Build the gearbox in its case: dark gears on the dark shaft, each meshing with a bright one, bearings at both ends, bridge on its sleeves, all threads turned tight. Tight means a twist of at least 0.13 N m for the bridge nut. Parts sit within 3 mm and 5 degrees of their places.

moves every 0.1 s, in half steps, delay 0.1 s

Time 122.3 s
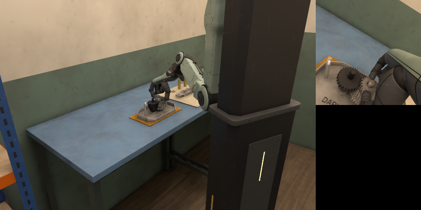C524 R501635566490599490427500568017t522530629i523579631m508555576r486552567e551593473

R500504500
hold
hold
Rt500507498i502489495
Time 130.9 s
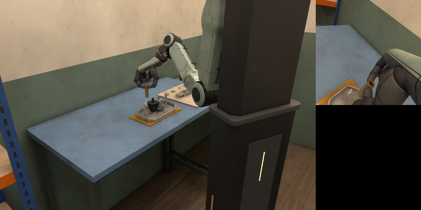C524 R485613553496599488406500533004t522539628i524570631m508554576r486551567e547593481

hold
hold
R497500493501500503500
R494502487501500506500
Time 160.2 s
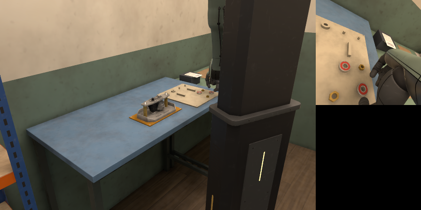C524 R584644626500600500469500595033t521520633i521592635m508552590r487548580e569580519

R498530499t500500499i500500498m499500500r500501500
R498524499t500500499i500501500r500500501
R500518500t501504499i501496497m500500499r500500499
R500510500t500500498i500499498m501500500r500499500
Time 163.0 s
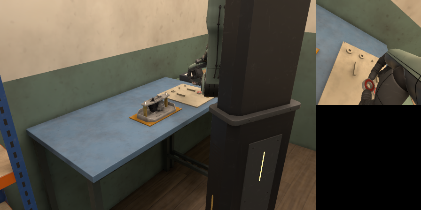C524 R552626602501600501451499587014t523533629i524579630m508554576r487552567e556590497

R412484433499484502500
R412486433499484502500
R411488435499486502500
R411492435499486502500
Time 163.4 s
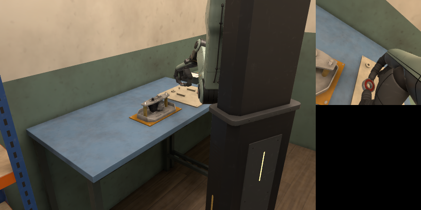C524 R532622587501600501442500581014t523533629i524579630m508554576r487552567e552592485

R412494433497486501500
R410496432497486501500t500506498i501494498
R410500432499486502500
R413504436498486503500
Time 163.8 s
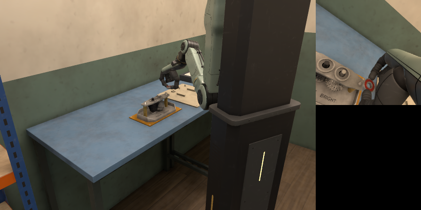C524 R513621573502600501434501575014t523533628i524579630m508554576r487552567e551593475

R419510440498486503500
R428514446499488502500
R447520460501492503500
R465524473
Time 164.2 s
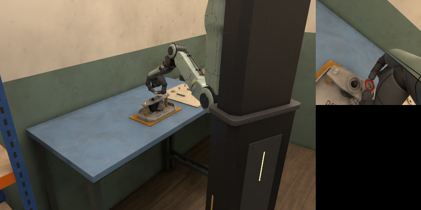C524 R496623560501600500427501569014t523533628i524579630m508554576r487552567e552593468

R484516488499498502500
hold
R499500502
hold
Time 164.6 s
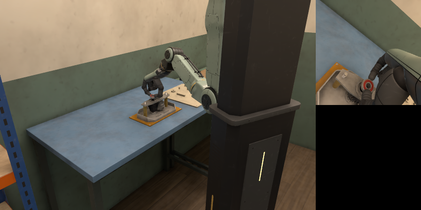C524 R493626558501600500426500568014t523534629i524579630m508554576r487552567e554593466

hold
R500500500494500494500
R499502502487500487500
R497502505483500485500
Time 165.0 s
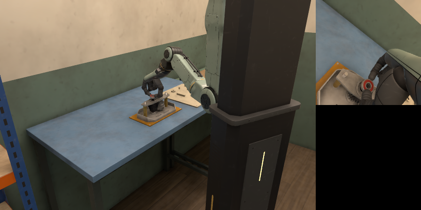C524 R493626558504600497426505567014t523534629i524579630m508554576r487552567e553593468

R498502503485500486500
R499502502491500492500
R500504500
R501508498
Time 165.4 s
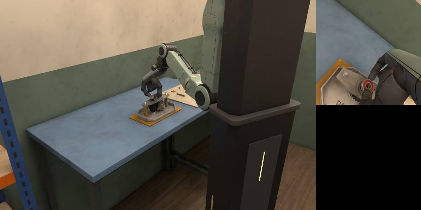C524 R493627558511599488427516567014t523534629i524579630m508554576r487552567e549593475

R501512498
R500514500
R499508502
hold
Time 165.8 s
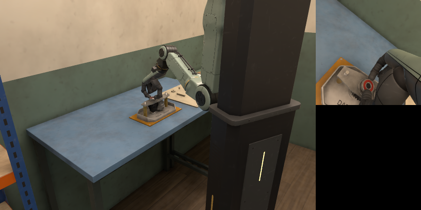C524 R493629558512599488427516567014t522533629i524578630m508554576r487552567e549593475

R500500500
hold
hold
Rt500503499i500497499
R500498500t500501500i500499500
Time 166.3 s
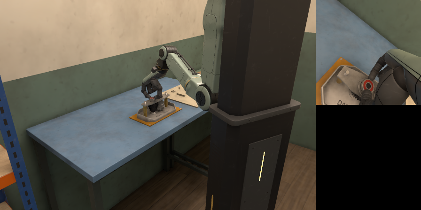C524 R493630558511599488427516567014t522533629i524578630m508554576r487552567e549593475

R500496500t500499500i500501500
R500494500
R500492500t500498500i500502500
R500490500t500498500i500502500m500499505r500498504
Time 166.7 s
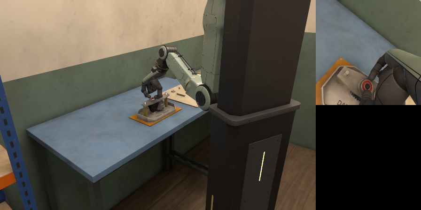C524 R493629558511599488427516567015t522533629i524579630m508554576r487552567e549593475

R500492500i499502500m500499507r500497507
Rm500500507r500497508
Rm500500507r500499507
Rm500500506r500500505
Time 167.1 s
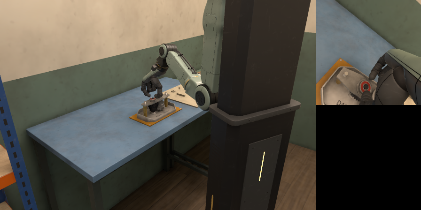C524 R493627558511599488427516567017t522531629i523581630m508553582r487549574e549593475

Rt500498500i500502500m500499505
R500498500t500495500i499506500r500500502
Rt500493500i499507500m500500502
R500498500
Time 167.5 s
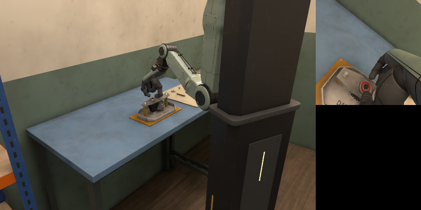C524 R493627558511599488427516567020t522529629i523584630m508552589r487549579e549593475

R500494500
R504476505
R513462513500502500500
R532464532501508498500
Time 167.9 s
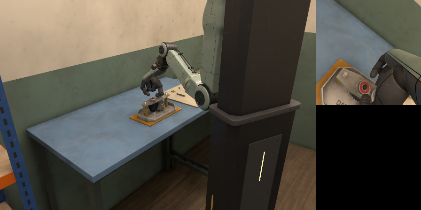C524 R494625558511599488427516567028t522523629i522589630m508553590r487548580e549593476

R552476549503516499500
R567484563503524502500
R574490570504528500500
R577498574504528500500
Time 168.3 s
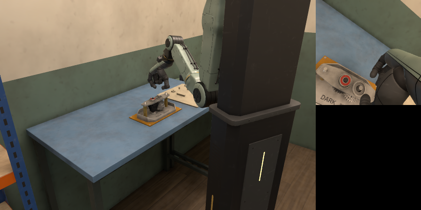C524 R502619566510599489433515573028t522523629i522589630m508553590r487548580e548593481

R577502574506526501500
R578506572507526500500
R578508572506528499500
R576512571506528499500
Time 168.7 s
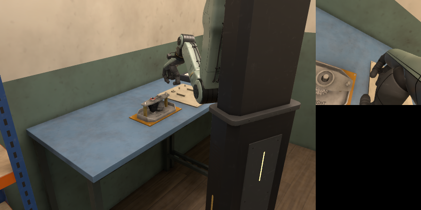C524 R521619584506599491452511587028t522523629i522589630m508553590r487548580e549592487

R575514573507528500500
R575516573507526500500
R576520571507526500500
R576524571507528500500
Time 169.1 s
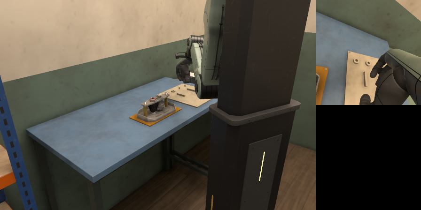C524 R538622600503600493471508595028t522523629i522589630m508553590r487548580e551590496

R574530570507528500500
R571536568507528500500
R566542565507528500500
R557548557507524500500
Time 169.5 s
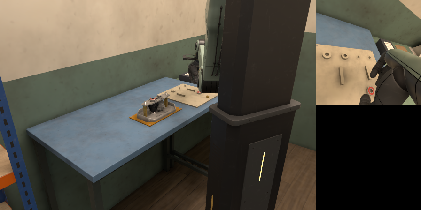C524 R554628616501600496492504600028t522523629i522589630m508553590r487548580e554588505

R545552545507522500500
R528550527506514499500
R513542513503506499500
R504524505503502499500
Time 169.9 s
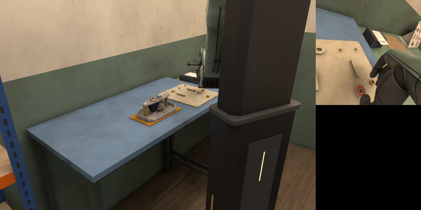C524 R564638625500600499507501600028t522523629i522589630m508553590r487548580e556585511

hold
R498502499
hold
R498504499
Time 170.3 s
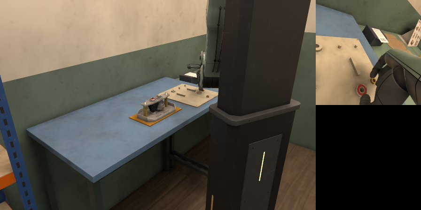C524 R565642626500600500508500600028t522523629i522589630m508553590r487548580e556585511

R498522499
R498540499
R498542499
R498532499
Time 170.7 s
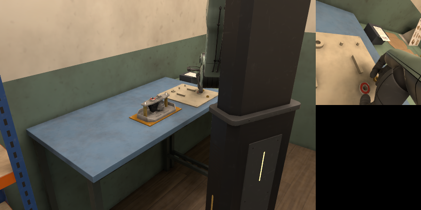C524 R565646626500600500508500600028t522523629i522589630m508553590r487548580e556585511

R499518497
hold
R499504497
Ri500500501
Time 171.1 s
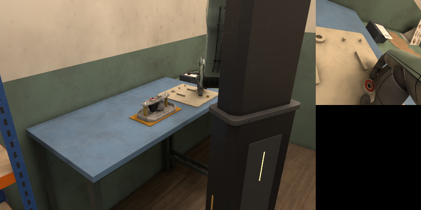C524 R565651626500600500508500600028t522523629i522589629m508553590r487548580e556585511

Rt500502500i500499501
Rt500505500i500496501
Rt500509500i501493501
Rt500510500i501490501
Rt500509500i501490501
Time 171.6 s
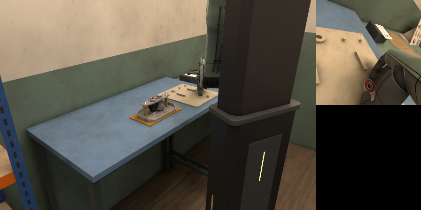C524 R565651626500600501508499600019t522530629i523583630m508553590r487548580e556585511

Rt500506500i500496501
Rt500495499i500500499m500500499
Rt501497498i501498498m500500497r500500497
Rt501500498i501495498m500499496r500500496
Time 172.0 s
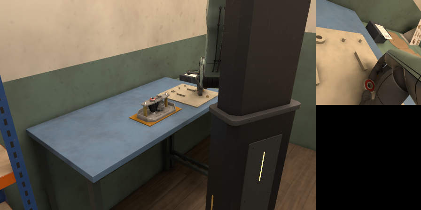C524 R565651626500600501508499600016t522531629i523580630m508553589r487548580e556585511

Rm500500496
R499500497t500505499i500495499m500500496r500500497
R499486497i501495499m500500496r500500497
R497468498t500505499i501494499m500500496r500500497
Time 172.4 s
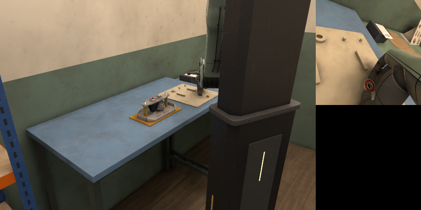C524 R565651626500600500508500600014t523532628i523578630m508553584r487549575e556585511

R487444490500492500500m500500496r500501497
R473432476500482500500i501493498m500500496r500501497
R454432457500476500500
R439440443498470499500m500501497r500501497
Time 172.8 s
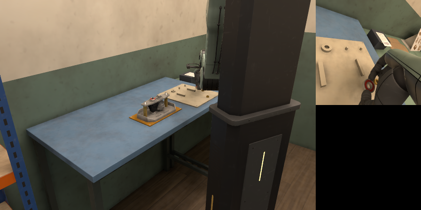C524 R562640623500600501502499600014t523532629i524578630m508553579r487549571e556587507

R430450435497468501500
R425458432499468502500
R422466428499468502500m500501499r500501498
R423470426497468501500
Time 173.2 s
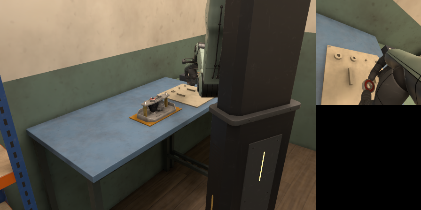C524 R547629610501600501479499598014t523532629i524578631m508554576r487550569e553590497

R421476427497468501500
R419480426497468501500
R417486425496468502500
R419490426498468503500
